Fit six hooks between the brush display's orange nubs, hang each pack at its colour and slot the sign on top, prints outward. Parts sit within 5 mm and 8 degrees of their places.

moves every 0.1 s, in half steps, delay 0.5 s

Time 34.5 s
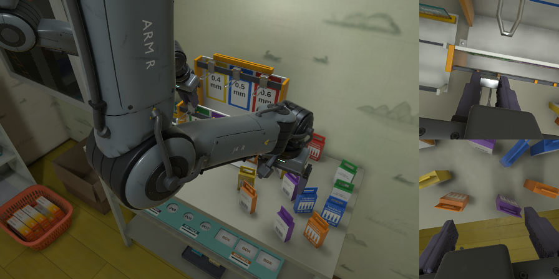C541 R543644374507599511585500447094e478556310 L483636457520593531584500445025e390555416

L500524500
L500514500
hold
hold
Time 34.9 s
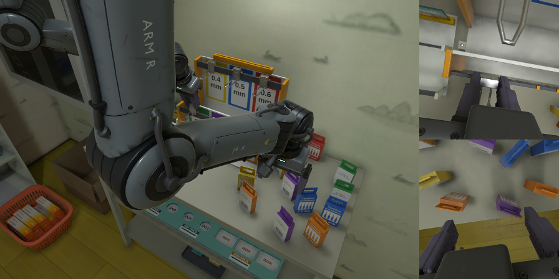C541 R543644374507599511585500447094e478556310 L484640458520593531584500445025e392555417

L500500500500500500515
hold
hold
hold
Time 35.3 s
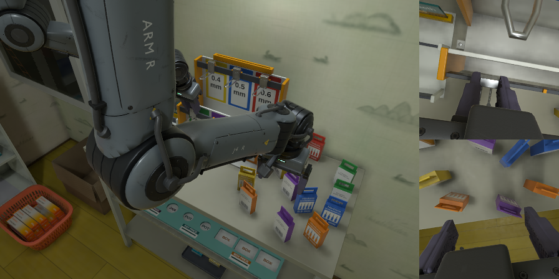C541 R543644374507599511585500447094e478556310 L484644458520593531584500445025e395555417

hold
hold
hold
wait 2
L497478495
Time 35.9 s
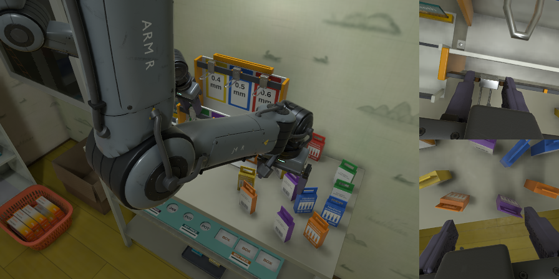C541 R543644374507599511585500447094e478556310 L484644458520593531584500445040e394555417

L492458495
L481460507
L467472522
L441484545
L419498567499500503500
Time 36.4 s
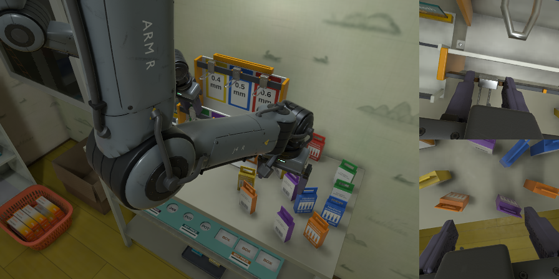C541 R543644374507599511585500447094e478556310 L484644458520593531584500445040e395555417

L412520579501500502500
L416540578e469488514
L424560571503500498500
L432572569
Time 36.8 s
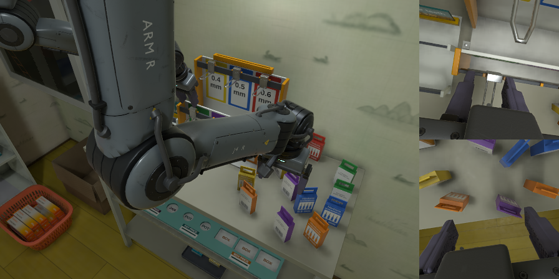C541 R543644374507599511585500447094e478556310 L480636460520593531584500445040e388555417

L439578565502500496500
L444574562502500496500
L452558548
L467538534502500499500
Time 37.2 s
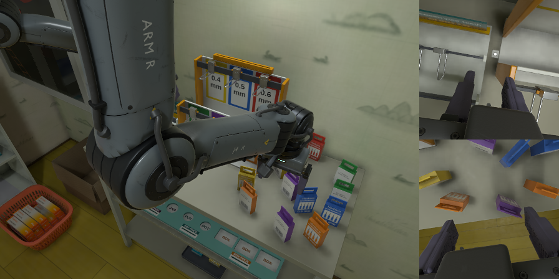C541 R543644374507599511585500447094e478556310 L462640476520593532584501445040e379552418

L483518518
hold
hold
hold
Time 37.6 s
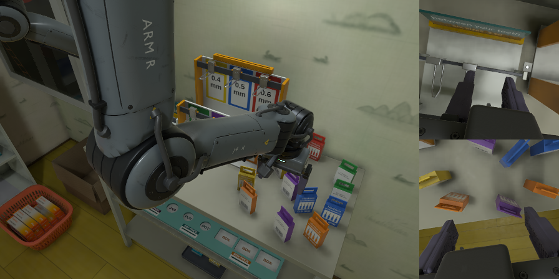C541 R543644374507599511585500447094e478556310 L448657490522592534584500445040e382552424

L503516501
L505534504
L506538506
L503532505
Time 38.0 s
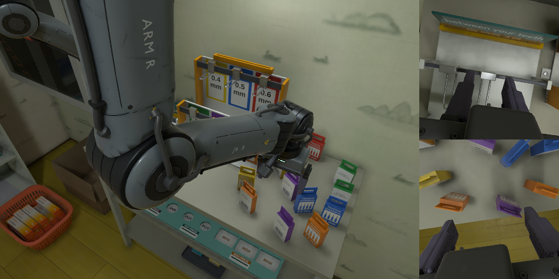C541 R543644374507599511585500447094e478556310 L443662495522591534584500445040e384551428

L501520502
hold
hold
L498500501500500500481
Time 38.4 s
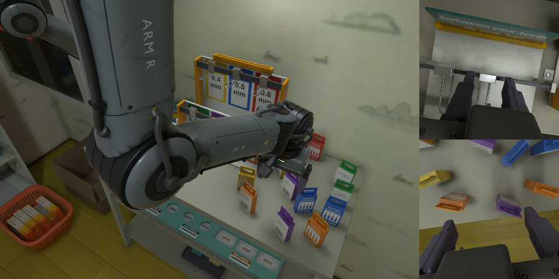C541 R543644374507599511585500447094e478556310 L444667496522591534584500445040e388552429

hold
L500500500
hold
hold
hold
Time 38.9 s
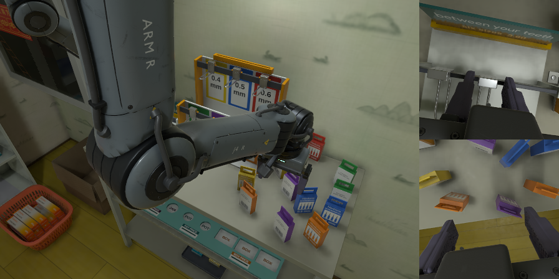C541 R543644374507599511585500447094e478556310 L444670496522591534584500445040e394552431

L500500500500500500495
hold
hold
L500480500
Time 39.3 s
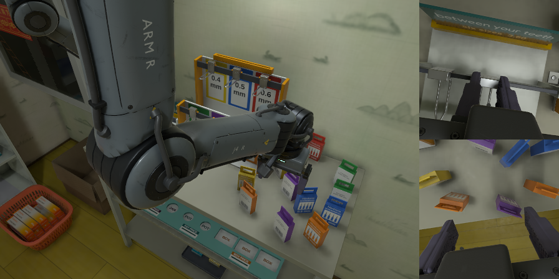C541 R543644374507599511585500447094e478556310 L444670496522591534584500445025e394552431

L500458496
L503440482496500500500
L511430461491500501500
L525428436489500502500
L537432415489500502500
L551440406490500503500e478502460
L559448408492500502500e494504466
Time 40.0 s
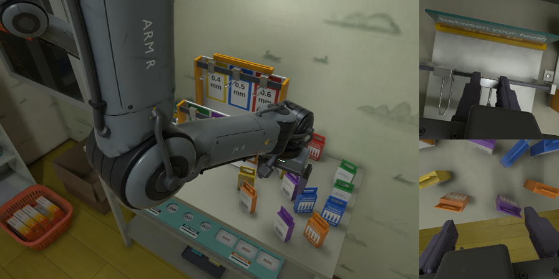C541 R543644374507599511585500447094e478556310 L444664495522592534584500445025e389552429

L570452414494500501500e509508472
L577460414494500501500e520510479
L585466423498500501500
L592472431
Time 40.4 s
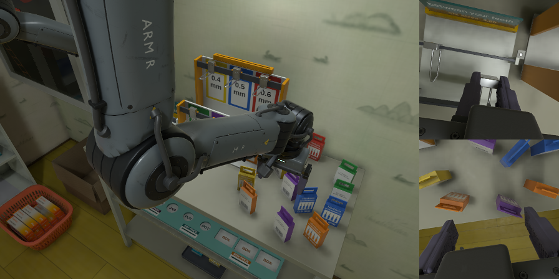C541 R543644374507599511585500447094e478556310 L450648480521594527584497446025e377551420

L600482437503500501500
L605490446506500499500
L607498457508500498500
L600504468508500498500
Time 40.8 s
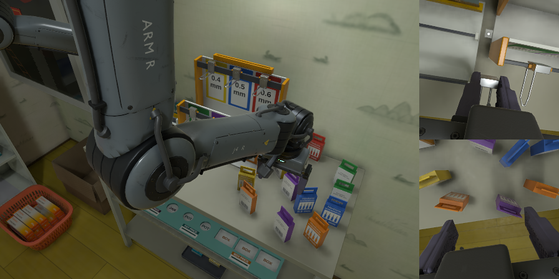C541 R543644374507599511585500447094e478556310 L466638461519596523584496446025e378553414

L580504478508500498500
L555504486506500499500
L526504493503502498500
L508502498502502499500
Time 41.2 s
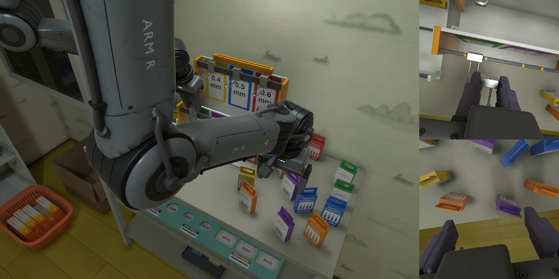C541 R543644374507599511585500447094e478556310 L488635448519595526584498446025e391555417

L500500500
hold
hold
L501506506
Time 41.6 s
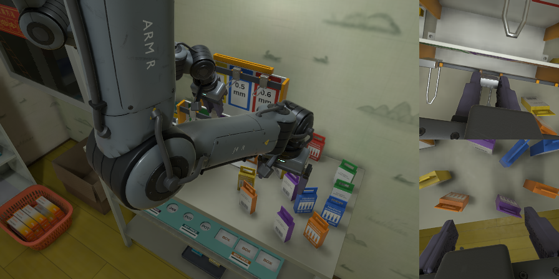C541 R543644374507599511585500447094e478556310 L504636443520593531584500446025e407555419

L503516510
L504524507
L502528503
L500528500
L500524500
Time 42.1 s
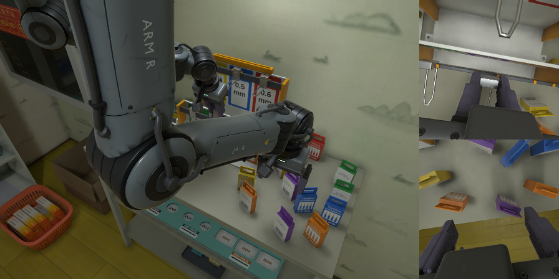C541 R543644374507599511585500447094e478556310 L505636443521593531584500445025e409555419

L500514500
hold
hold
L499502498500500500515
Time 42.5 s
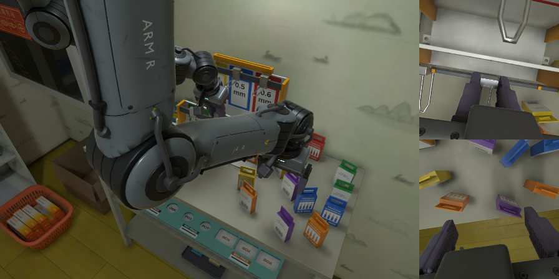C541 R543644374507599511585500447094e478556310 L505641445521593531584500445025e411555418

hold
hold
hold
hold
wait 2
